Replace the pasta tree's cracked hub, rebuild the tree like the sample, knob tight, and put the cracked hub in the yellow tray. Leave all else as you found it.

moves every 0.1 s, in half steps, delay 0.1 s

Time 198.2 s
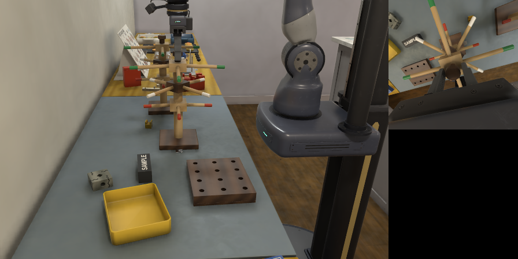C524 R485557525500600500494500600040e561463516

R500498500500456500500
R500498500500418500500
R500500500500398500500
R501500502500394500500
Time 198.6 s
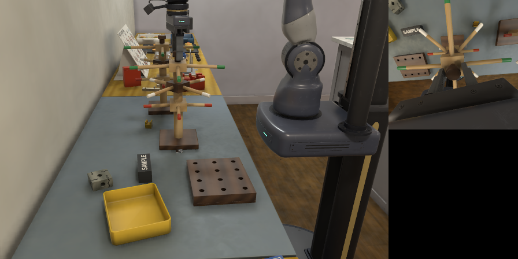C524 R485556524500600500463500593040e561463516

R501500502500394500500
R501498502500394500500
R502498499500394500500
R502500499500394500500
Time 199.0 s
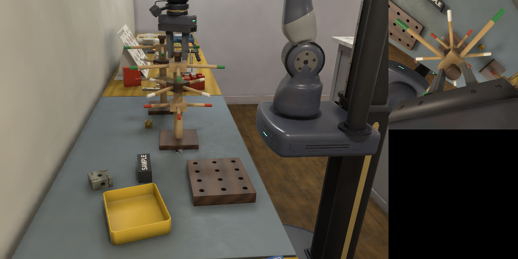C524 R485557525500600500408500539040e561463516

R501500502500396500500
R501500502500396500500
R501498502500396500500
R500500500500394500500
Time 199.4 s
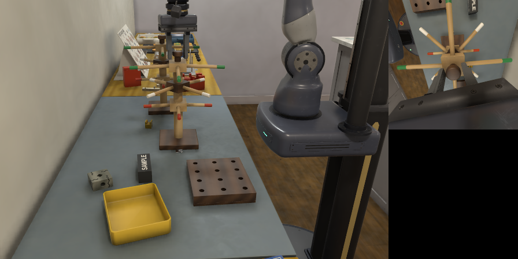C524 R485557524500600500408500462040e561463516

R500500500500396500500
R501500502500394500500
R501498502500394500500
R501498502502394499500
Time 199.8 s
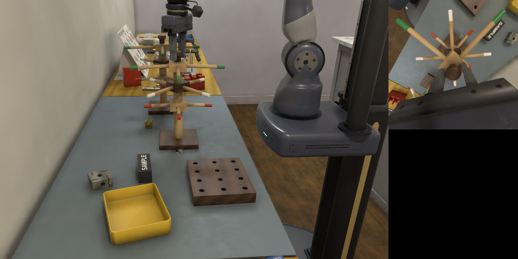C524 R485557524500600500462500407040e561463516

R500500500502394499500
R500500500500396500500
R501500502500396500500
R501500502500396500500
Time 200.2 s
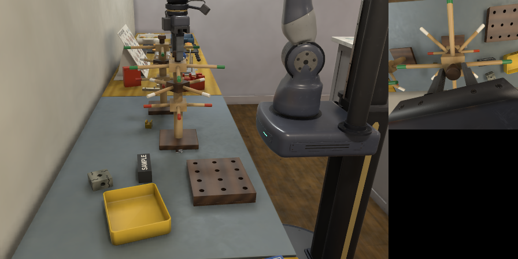C524 R485557524500600500540500408040e561463516

R500500500500394500500
R500498500500394500500
R503498500501396502500
R503500500501396502500
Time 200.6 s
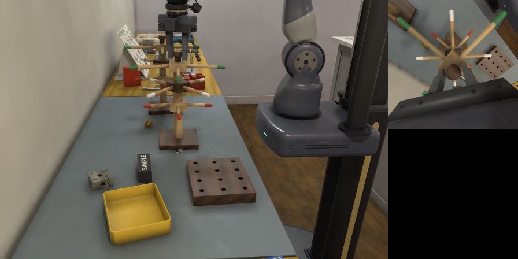C524 R485557524500600500593500464040e561464516

R501500502500394500500
R500500500502394499500
R500498500500396500500
R501498502500396500500
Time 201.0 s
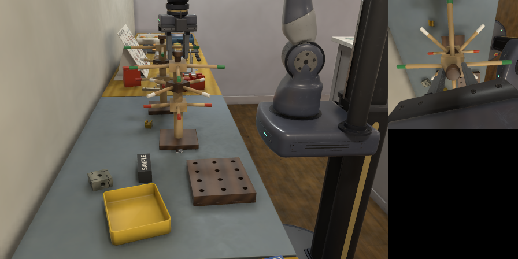C524 R485557524500600500591500541040e561463516

R501500502500396500500
R500500500500400500500
R500500500500438500500
hold
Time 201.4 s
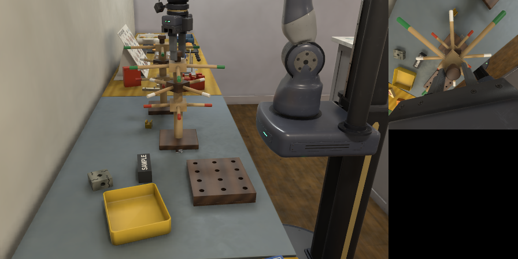C524 R485557524500600500537500593040e561463516

R501500502500496500500
R501498502500500500493
hold
R501500502500500500493
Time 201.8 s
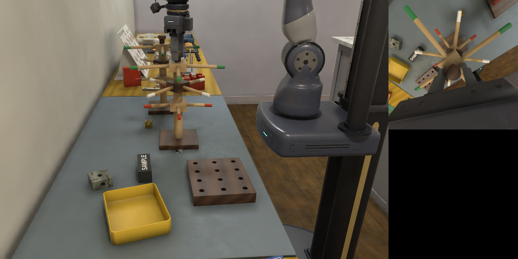C524 R485557524500600500528500596036e561463516

R500500500500500500493
hold
R501500502500500500493
R501500502500508500500
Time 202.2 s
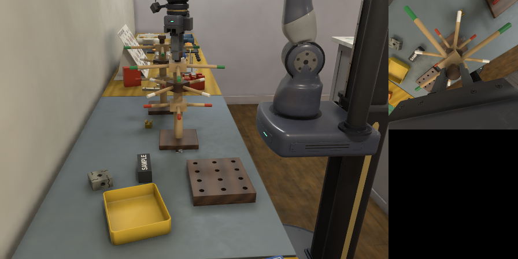C524 R485557524500600500528500596030e561463516

R501500502500546500500
R501500502500586500500
R501500502500606500500
R501500502500610500500
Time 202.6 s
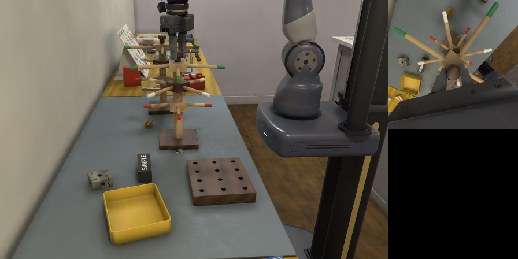C524 R485557524500600500566500575030e561463516

R501500502500610500500
R501500502500610500500
R501500502500608500500
R501500502498610501500
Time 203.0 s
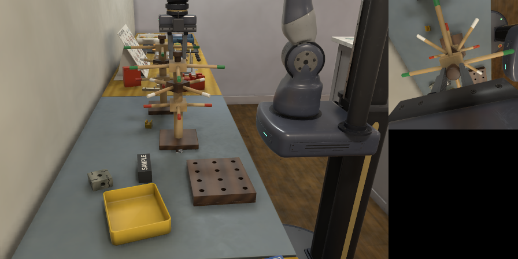C524 R485557524500600500600500503030e561463516

R501500502498610501500
R501500502500604500500
R501500502500572500504
R500500500
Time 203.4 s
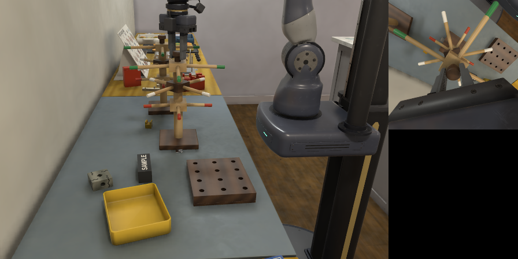C524 R485557524500600500577500436030e561463516

hold
R500500500500506500500
hold
hold
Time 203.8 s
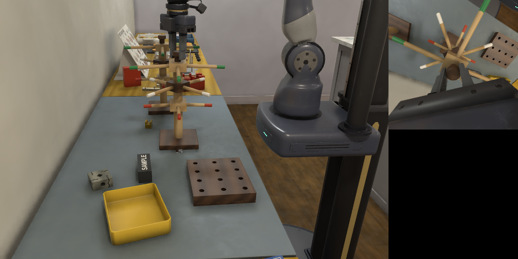C524 R485557524500600500573500431030e561463516

R500500500500538500504
R500500500500572500500
R501500502500584500500
R501500502498582501504
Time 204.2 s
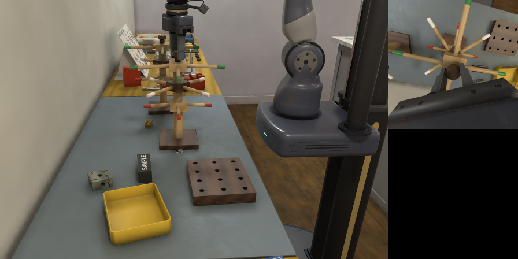C524 R485557524500600500548500412030e561463516

R503500500498554501500
R503500500500524500500
hold
hold
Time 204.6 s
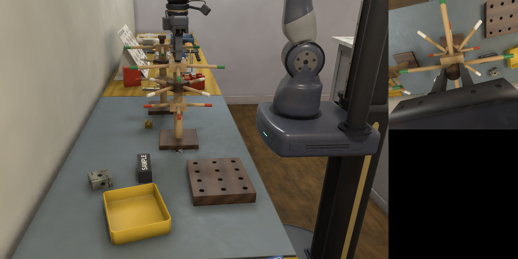C524 R485557524500600500520500402030e562463516

R501500502500504500504
hold
hold
R501500502500504500519
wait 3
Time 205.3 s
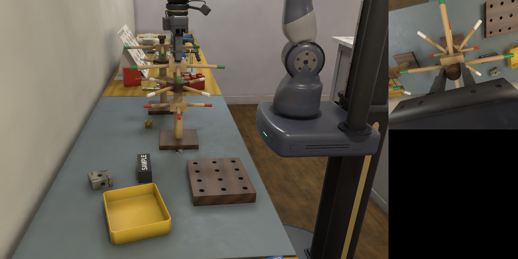C524 R485557524500600500519500402039e561463516

hold
hold
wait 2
R500474500
R499452498
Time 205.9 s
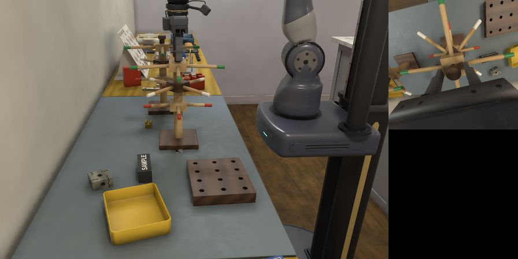C524 R485557525500600500518500402048e561463516

R494450492500498500500
R487462480
R468486454500496500500
R450512430500492500529
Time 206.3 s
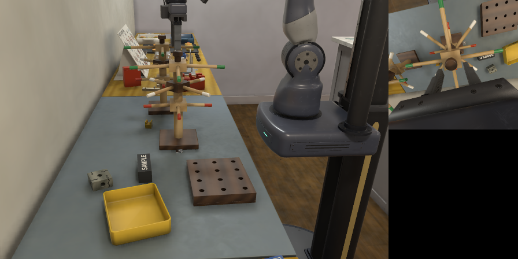C524 R483547522500600500519500402048e563463515

R443532418499490498500
R441542416499490498500
R444550420498492501500
R445554421498492501500
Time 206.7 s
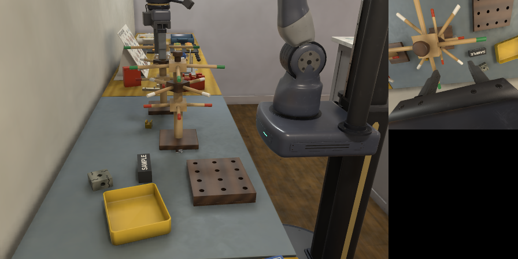C524 R471552506501600500526500403073e550466511

R446556423498490501500
R448560424498490501500
R449564426498492501500
R448566429500492503500
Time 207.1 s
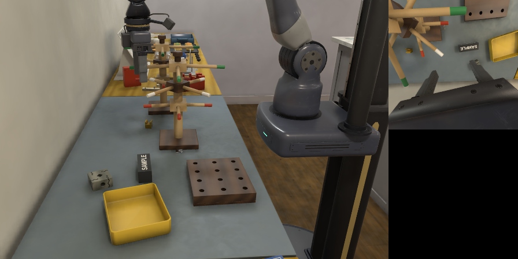C524 R459565489501600500532500405077e535474504

R450568430500490500500
R452572431500490500500
R455576434498492501500
R458576439498492501500
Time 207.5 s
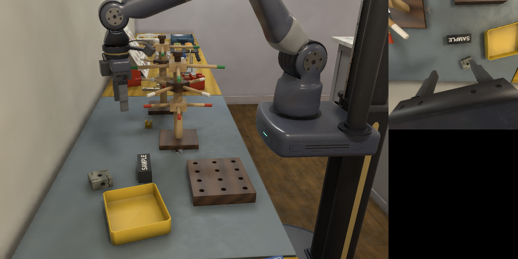C524 R447580474501600501538500408077e520486495

R460580445498490501500
R463588448500490503500
R469594456500492503500
R476594465498492501500
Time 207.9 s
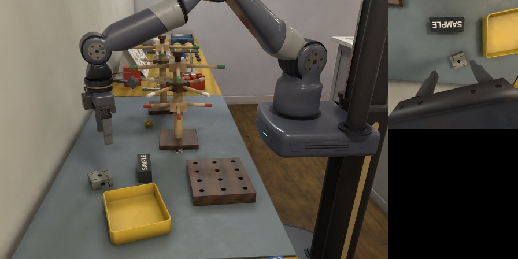C524 R438598461500600501545500411077e508502487

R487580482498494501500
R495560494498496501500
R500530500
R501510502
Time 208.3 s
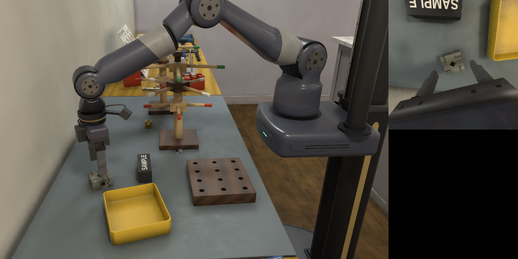C524 R434616456500600500549500413077e502515482

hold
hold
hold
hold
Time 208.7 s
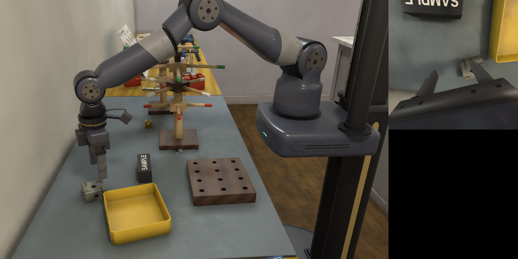C524 R434618456500600500549500413077e502516482

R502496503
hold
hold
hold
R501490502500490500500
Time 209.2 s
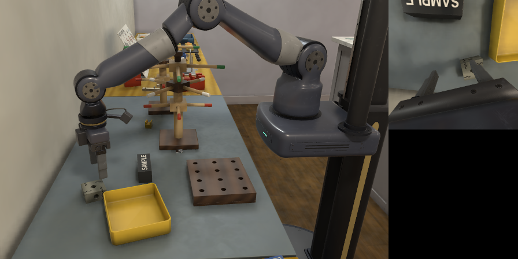C524 R434617456500600500549500413077e502516482

R501482502500478500500
R502478499500468500500
R502482496500466500500
R502484493500464500500
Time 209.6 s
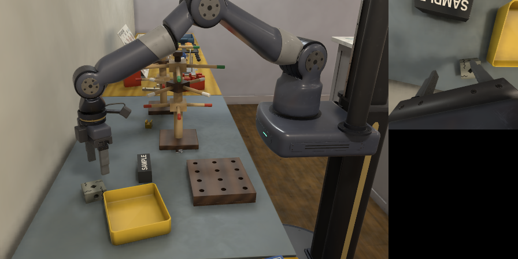C524 R434614456500600500563500423077e502515483

R504486492500464500500
R504488492500464500500
R504490492500464500500
R504492489500464500500
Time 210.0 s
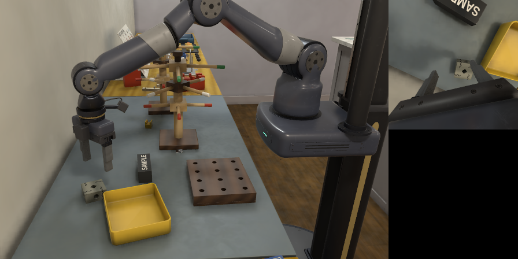C524 R434612454500600500582500443077e503514482

R504492489500464500500
R504494489500464500500
R505494486500464500500
R505496486500464500500
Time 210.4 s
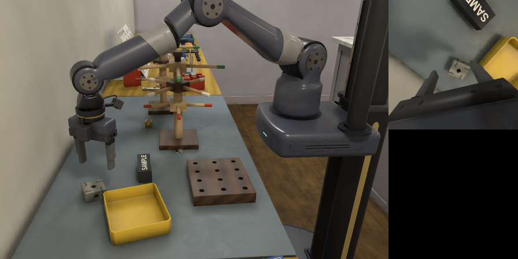C524 R435611451500600500594500467077e504514481

R505498486500464500500
R503500488498464501500
R503500488498464501500
R504502489500464500500
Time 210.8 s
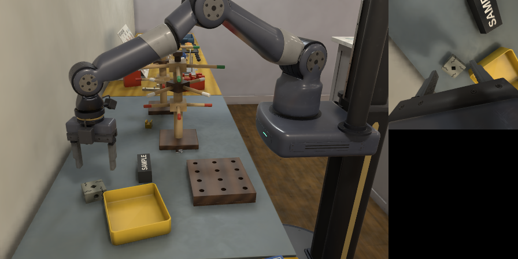C524 R435611447500600500600500494077e504514479

R504504489500464500500
R504506489500464500500
R504508492501464502500
R504512495501464502500
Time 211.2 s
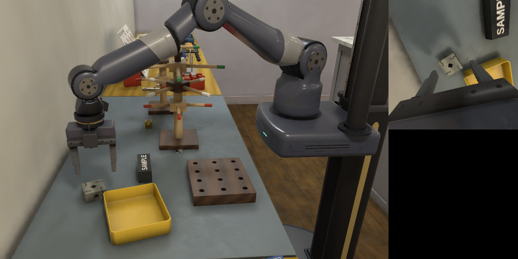C524 R436612445500600500598500522077e504516477

R503514498500466500500
R502518499500474500500
R501520502498484501500
R501514502
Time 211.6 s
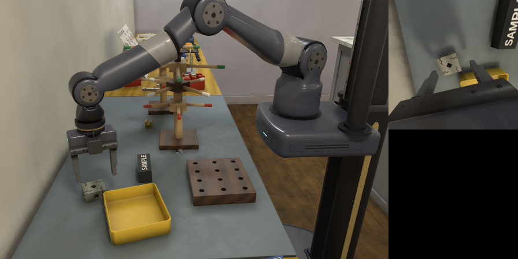C524 R436616444500600501590500543077e504518476

R502504503500498500500
hold
hold
R490506497
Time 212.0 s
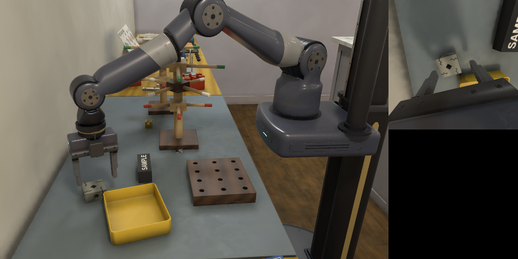C524 R436617444500600500589500545077e503519476

R484514495
R488524497
R497528500
R501530502
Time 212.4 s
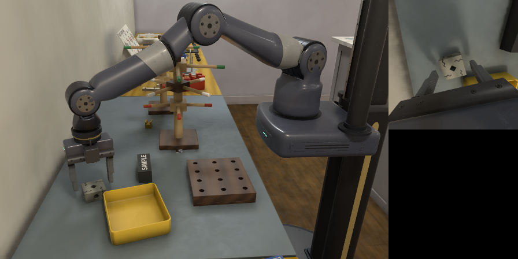C524 R433622443500600500589500545077e502524475

R501528502
R501514502
hold
hold
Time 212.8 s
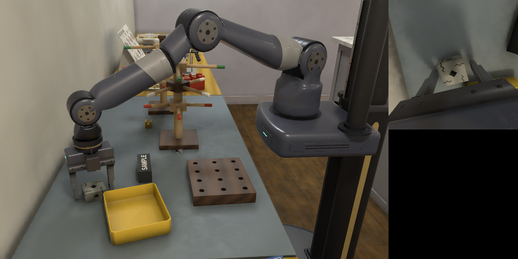C524 R433626443500600500589500545077e501528475

R501498502500500500460
R501500502500500500460
R501500502500500500460
R502498503500500500460
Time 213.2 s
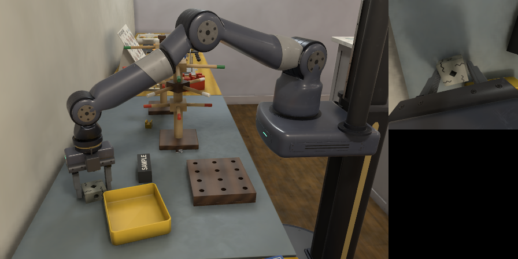C524 R433627443500600500589500545059e501528475

R502496503500500500460
R501496502498500501490
R501498502498500501490
R501498502500500500490
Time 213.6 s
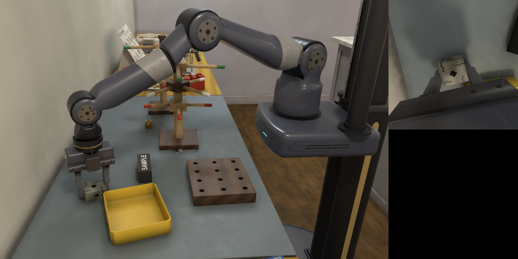C524 R433626443500600500589500545053e501528475

hold
hold
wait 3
R501476502
R501454502
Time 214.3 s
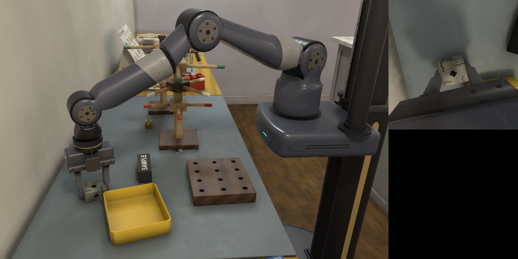C524 R433627443500600500589500545053e501528475

R501442502
R501438502
R506436501500498500500
R509434496500492500500
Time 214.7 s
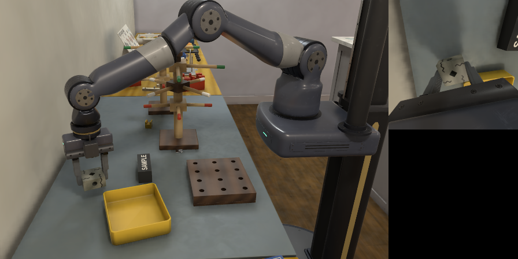C524 R433616443500600500589500545053e503521476

R528440481500484500500
R549448468500478500500
R568466454500474500500
R579482445500472500500
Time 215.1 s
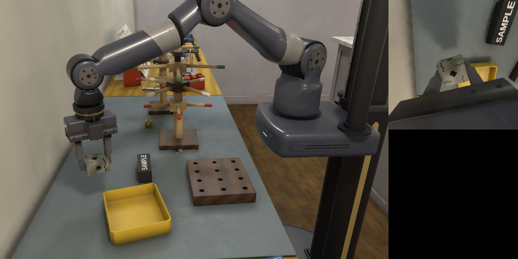C524 R439603439500600500584500554053e508511475

R582498443500470500500
R580512444500470500500
R574530449499472498500
R563542457499474498500
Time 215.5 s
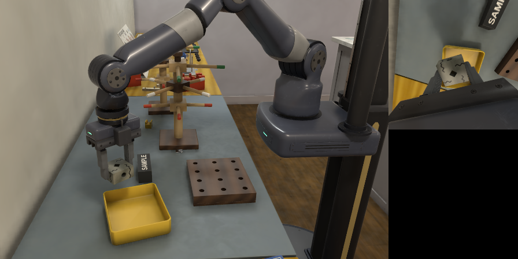C524 R455603426499600501570500571053e517504468

R541546474500480500500
R520540490500486500500
R507524500
hold
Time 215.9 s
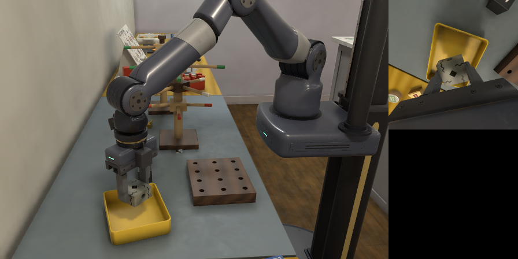C524 R464612419500600500558500581053e519507463

hold
hold
R498518504
R498538507
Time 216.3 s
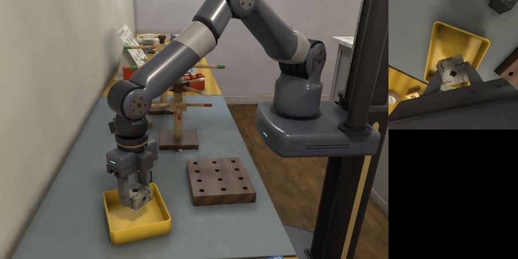C524 R465614419500600500558500581053e519507463

R499546506
R501542504
R501536502
R501526502
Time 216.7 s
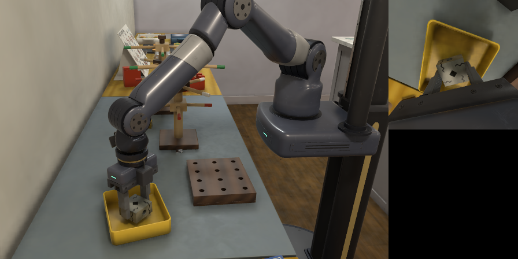C524 R464624420500600500558500581053e516512461

R501512502
hold
hold
R501500502501500502512
R501498502
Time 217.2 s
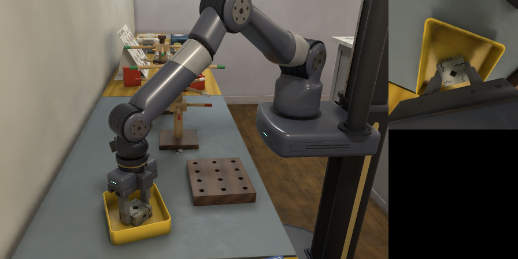C524 R464626419500600500558500582053e515515461

hold
R500496503
hold
hold
hold
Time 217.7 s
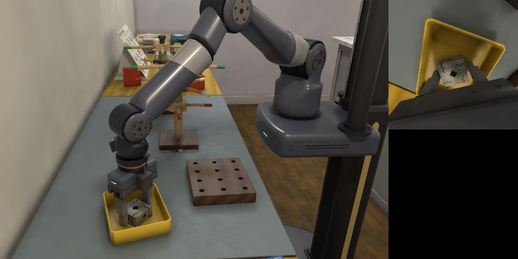C524 R464626420499600501558500581065e516515461

hold
R501476502
R501452502
R502434503
R502426503
